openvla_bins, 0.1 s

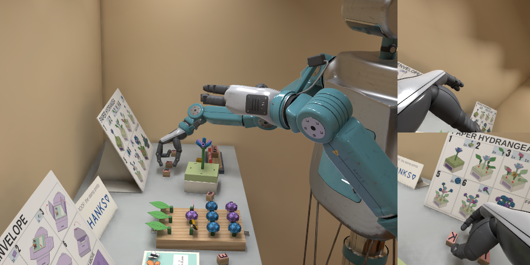R -117 115 1683, -5 99 -13, -100 -5 1, 21, tips 15 22 124, 15 72 125, 6 44 74. L 75 -80 883, -11 -20 97, 99 0 11, 96, tips 15 12 123, 21 -106 124, 4 -106 125. Base. Camera 705, 4 -94 -32

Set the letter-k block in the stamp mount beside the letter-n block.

127 132 127 128 128 128 46 128 129 128 128 127 128 128 128 128 128 128 128 128 128 128 255 128 128 128 128 128 128 128 128 128 128 128 128
